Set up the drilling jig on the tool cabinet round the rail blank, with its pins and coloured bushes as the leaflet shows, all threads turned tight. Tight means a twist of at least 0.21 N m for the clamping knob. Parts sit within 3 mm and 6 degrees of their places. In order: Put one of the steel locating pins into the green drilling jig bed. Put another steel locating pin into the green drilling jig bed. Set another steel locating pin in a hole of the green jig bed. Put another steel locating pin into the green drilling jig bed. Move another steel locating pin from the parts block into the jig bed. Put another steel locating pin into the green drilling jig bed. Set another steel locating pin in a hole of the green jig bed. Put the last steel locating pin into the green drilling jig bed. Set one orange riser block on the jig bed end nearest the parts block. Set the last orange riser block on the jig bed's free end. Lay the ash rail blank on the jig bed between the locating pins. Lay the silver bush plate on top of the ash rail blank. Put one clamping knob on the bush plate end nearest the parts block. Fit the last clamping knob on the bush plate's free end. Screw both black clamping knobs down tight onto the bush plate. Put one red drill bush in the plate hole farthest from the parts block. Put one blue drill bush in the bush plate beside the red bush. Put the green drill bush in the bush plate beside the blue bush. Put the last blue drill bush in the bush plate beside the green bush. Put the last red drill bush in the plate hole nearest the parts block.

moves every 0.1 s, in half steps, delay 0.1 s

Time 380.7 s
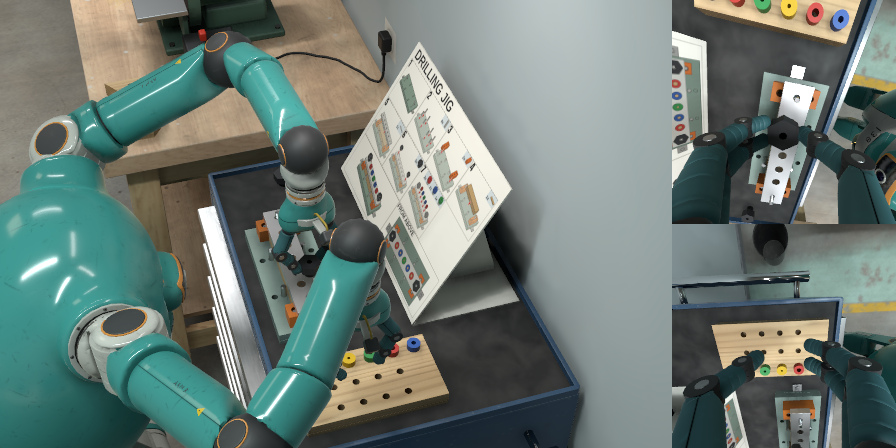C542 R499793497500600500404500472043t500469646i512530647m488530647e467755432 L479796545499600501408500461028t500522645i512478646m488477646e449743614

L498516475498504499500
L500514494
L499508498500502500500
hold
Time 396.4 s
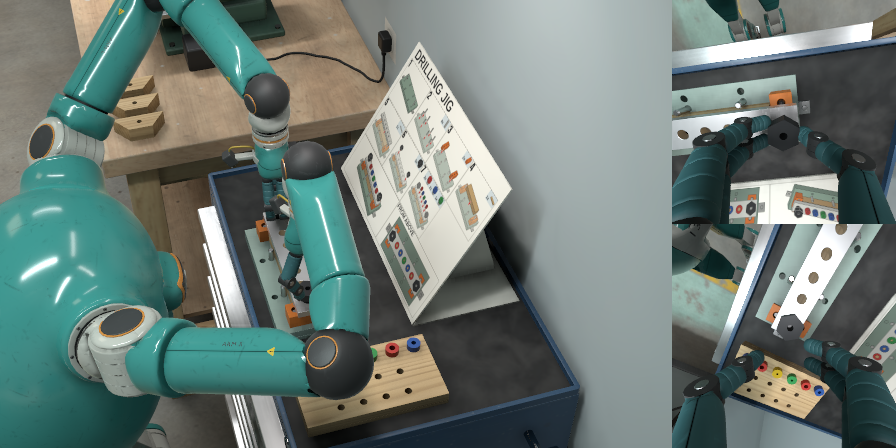C542 R481793538500600499564500577043t500469646i512530647m488530647e491755466 L465803592500600500491500600027t500522645i512478646m488478646e417724647

R492512523500432500500e513514528
R492516516500444500500
R496516509502462501500
R499510504502478501500 Lt500485495m500513496
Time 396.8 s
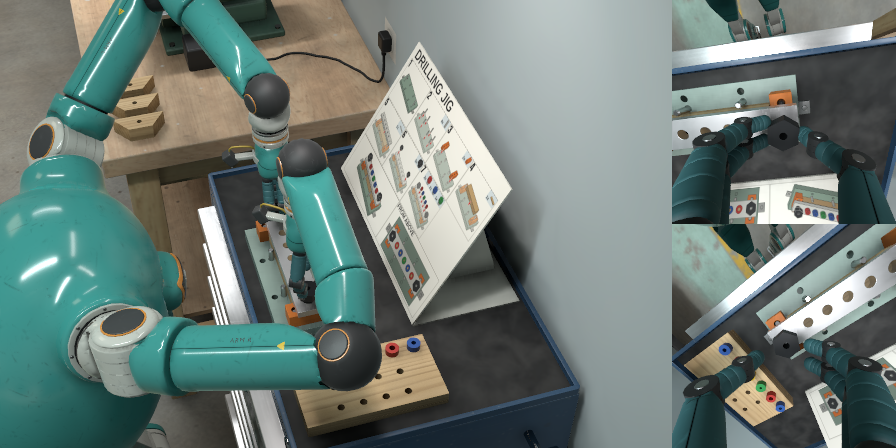C542 R480797542500600500522500598043t500469646i512530647m488530647e495760472 L465803593500600500491500600027t500522645i512478646m488478646e417724647

R499506502500488500500
hold
R498502499500498500500
hold
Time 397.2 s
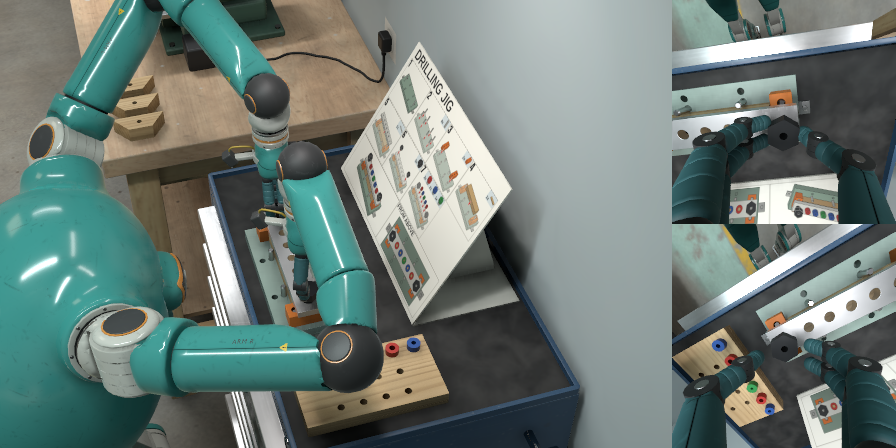C542 R479797542500600500516500599043t500469646i512530647m488530647e495760472 L465803592500600500491500600027t500522645i512478646m488478646e417724647

hold
hold
R500510500500494500500
R499522502500488500500
R499528502
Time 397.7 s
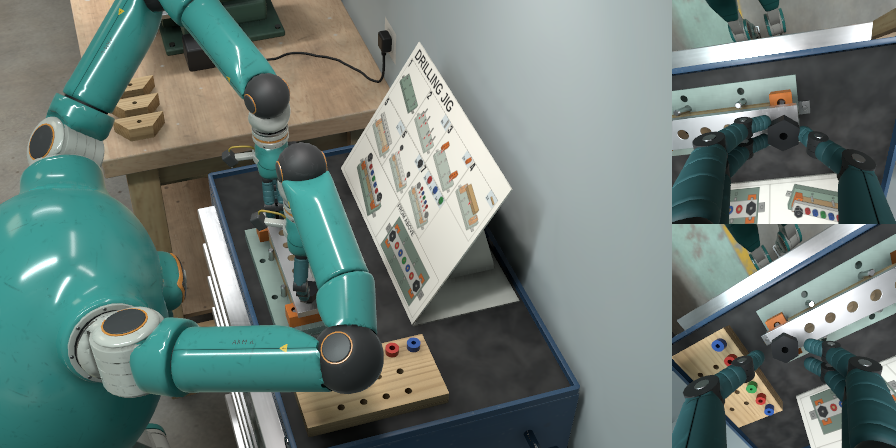C542 R479799542500600500513500599043t500469646i512530647m488530647e495762472 L465803592500600500491500600027t500522645i512478646m488478646e417724647

R500526500
R498514499
R500504500
hold
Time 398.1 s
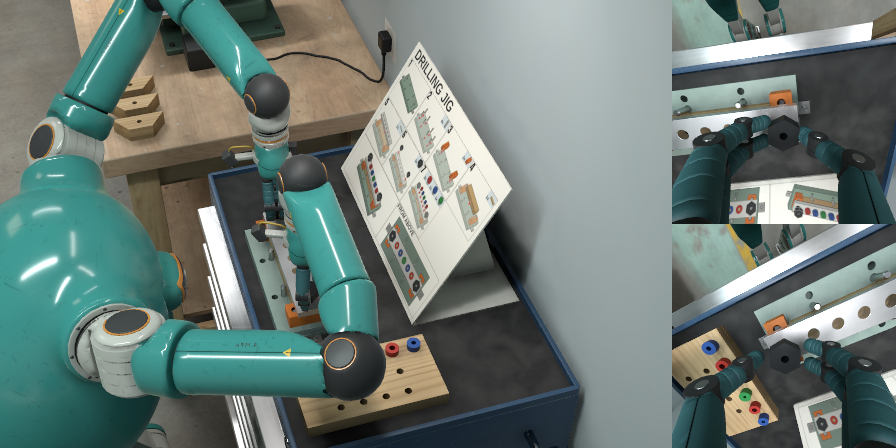C542 R479803542500600500510500599043t500469646i512530647m488530647e496764471 L465803592500600500491500600027t500522645i512478646m488478646e417724647

Rt500505500i500495500m500495500
Ri500494500m500494500
Rt500505500i500494500m500494500
Rt500505500i500494500m500494500
Rt500505500i500494500m500494500
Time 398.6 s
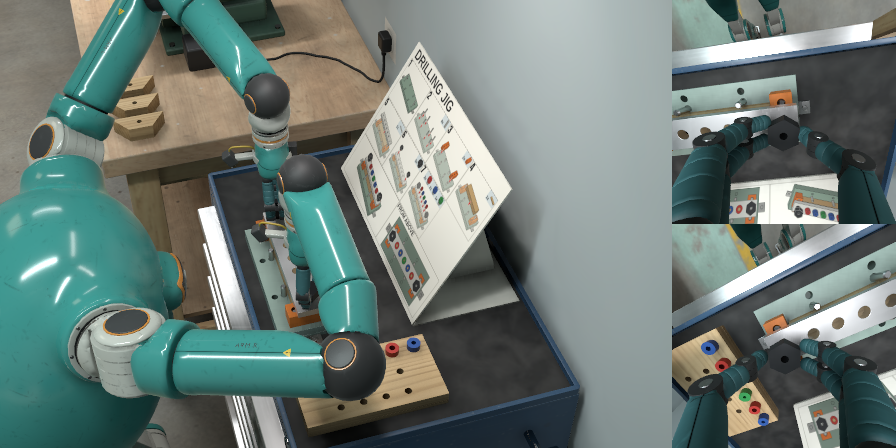C542 R479803542500600500510500599033t500475646i512524647m488524647e496764471 L465803592500600500491500600027t500522645i512478646m488478646e417724647

Rt500505500i500499500m500499500
Rt500504498i500496498m500496498
Rt500510496i500491497m500491497
Rt500515494i500486495m500486495
Rt500516494i500486495m500486495
hold
hold
Rm500487496 L500500500
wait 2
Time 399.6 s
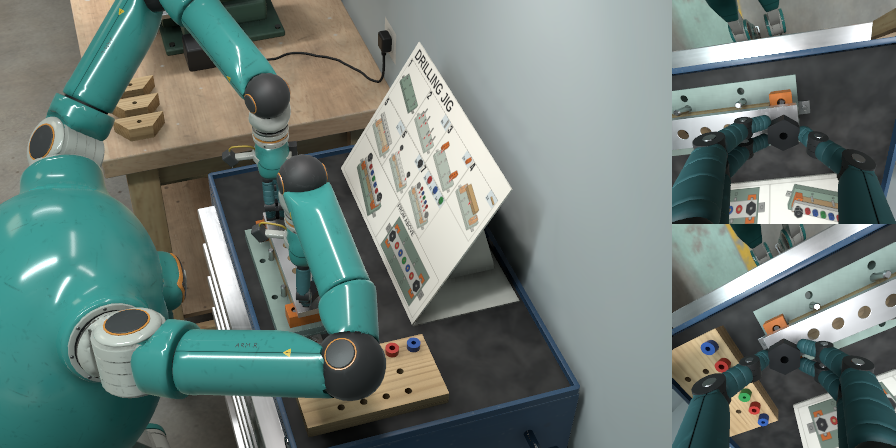C542 R479803542500600500510500599027t500478645i512522646m488522646e496764472 L465803592500600500491500600027t500522645i512478646m488478646e417724646

hold
R498498499500514500500 L498502499500514500500
R500498500500534500500 L498502499500534500500
R500498500500566500500 L498502499500564500500
R500498500500592500500 L498502499500588500500
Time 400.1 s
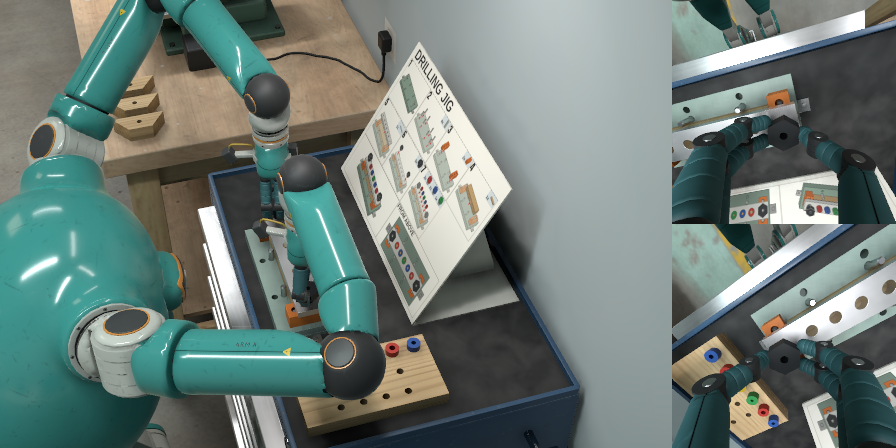C542 R479803543500600500536500593027t500478645i512522646m488522646e495763471 L465803592500600500516500599027t500522645i512478646m488478646e418726648

R500500500500602500500e492476492 L498502499499600502500
R500500500500604500500 L498502499500604500500t500485495i500511497m500512496
R500498500500606500500 L498504499500604500500e509522513
R500498500500606500500 L498504499502604501500
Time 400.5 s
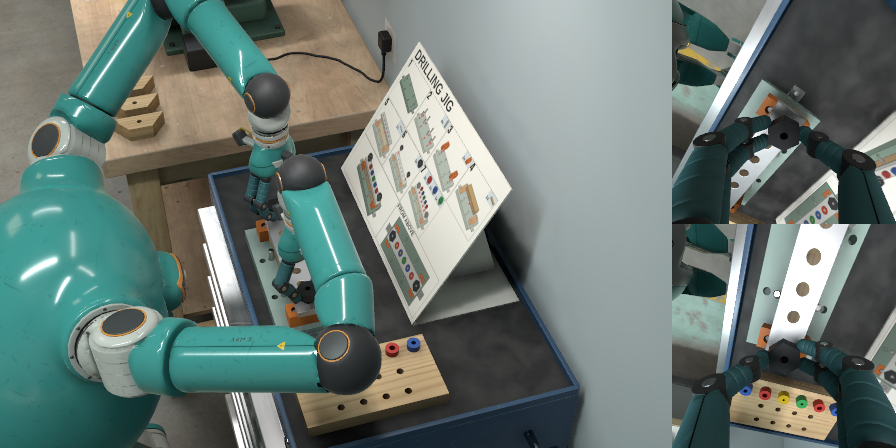C542 R479803543500600500591500542027t500478645i512522646m488522646e494758470 L465803592500600499579500561027t500523645i512478646m488478646e420732652

R500498500502606501500 L498502499502604501500
R500498500502606501500e490476491 L498502501500604500500
R500498500499606502500t500515495i500488497 L498504501500604500500
R500498500499606502500 L498504499502604501500
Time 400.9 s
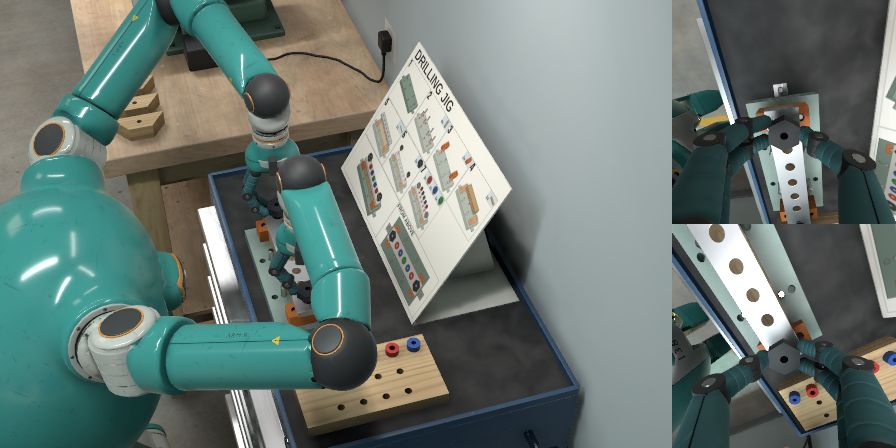C542 R479803543500600500594500465027t500478645i512522646m488522646e492754469 L465803592500600500599500489027t500523645i512478646m488479646e422737654

R500498500500606500500 L498502499501604502500e511520507
R498500499500606500500 L498502501499604502500
R498500499500606500500e491480496 L498504501500604500500
R500500500499606502500 L498504501500604500500
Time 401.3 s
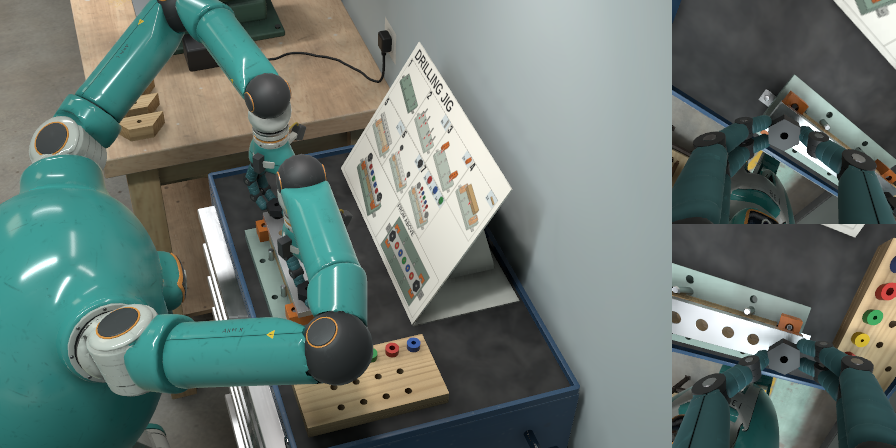C542 R479804543500600500550500413027t500477645i512522647m488522646e491752469 L465803592500600499571500429027t500523645i512478646m488479646e424740655

R500498500501606502500 L498502501502604501500e509520506
R498498499500606500500 L498504501502604501500t500485495i500510497m500510497
R498500499500606500500 L498504501502604501500
R500500500500606500500 L498504501499604502500e509524506
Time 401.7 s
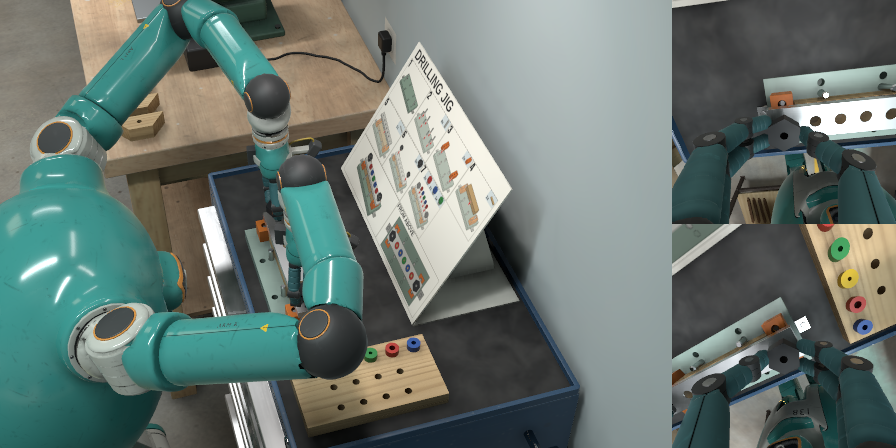C542 R479804542500600500465500406027t500477645i512522647m488522646e489747468 L465803592500600500492500400027t500523645i512478646m488479646e426746657

R500498500499606502500e488478497 L498504501501604502500
R498498499499606502500 L498502501502604501500
R498500499500606500500 L498504501500604500500
R498500499500606500500 L498504501500604500500e508520502
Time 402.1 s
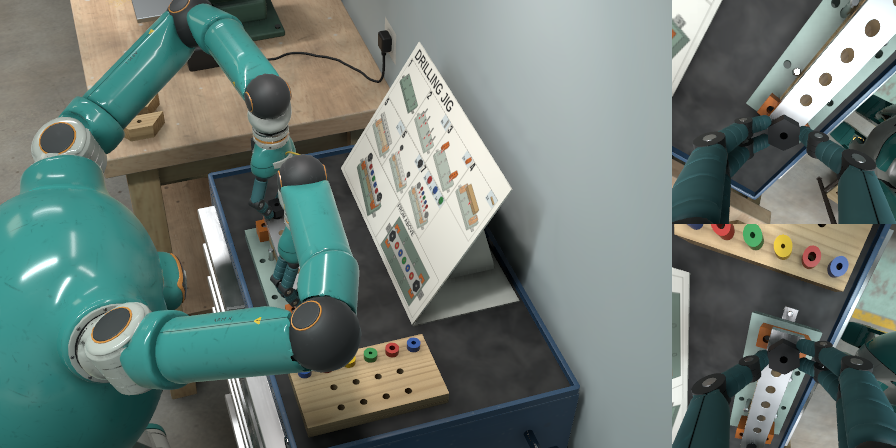C542 R479804542500600500409500459027t500477645i512522647m488522646e487743468 L465803592500600499425499434027t500523645i512478646m488478646e428751658

R500500500500606500500 L498504501502604501500
R499500502500604500500m500489496 L498504501502604501500
R498500499501604502500 L498504501500604500500
R498498499501606502500e488482499 L499504502500604500500e508520502
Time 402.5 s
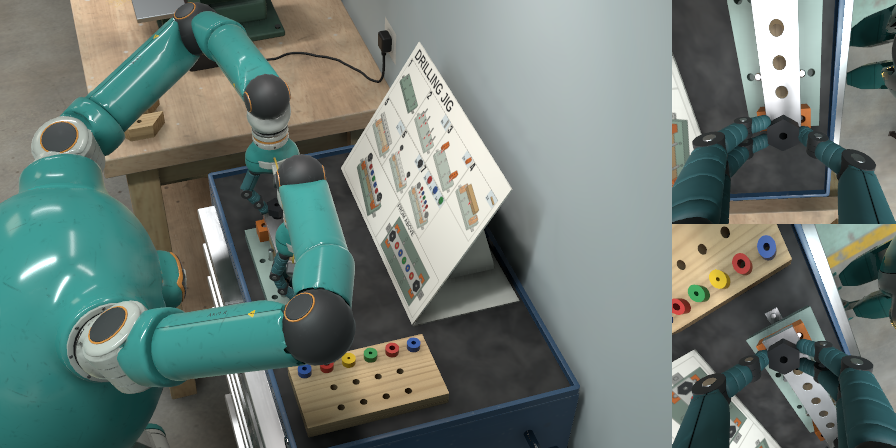C542 R479804542500600500406500535027t500477645i512522647m488522646e485740468 L464803592500600500400500505027t500522645i512478646m488478646e430756659

R498500501499606502500 L499502502502604501500
R498500501500602500500 L498502501502600501500
R498498501500584500500 L500504500500582500500
R498498499500560500500t500512496i500491498m500491498 L500504500500560500500t500490497i500509498m500509498e504510499
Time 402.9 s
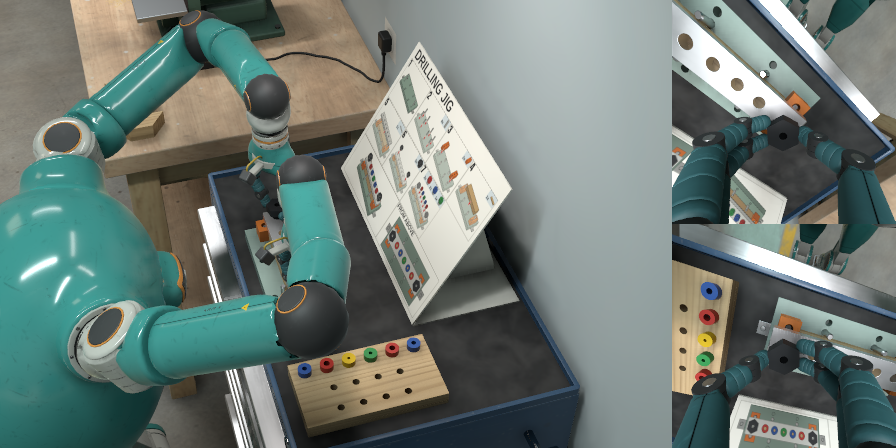C542 R479804542500600500448500585027t500477645i512521647m488522646e484737468 L464803592500600500423500564027t500522645i512478646m488478646e431759659

R498500499500532500500t500504499i500497499m500497499 L500502500500532500500t500496499i500503499m500503499
Rt500499500i500501500m500501500 Lt500501500i500499500m500499500
Rt500498500i500502500m500502500 Lt500502500i500498500m500498500
Rt500497500i500503500m500503500 Lt500503500i500497500m500497500
